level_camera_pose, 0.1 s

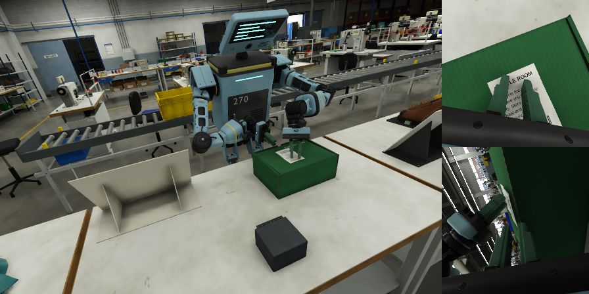R 208 497 951, 46 22 -86, -7 97 21, 12. L 272 496 800, -12 86 -49, -97 0 25, 20. Base. Camera 636, -5 46 89, 99 12 0
R552624488546522414493597521012 L568624450488586451403500525020 B500500500

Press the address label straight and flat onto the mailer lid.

R553630488551533421489594532012 L568626450487587452403500525020
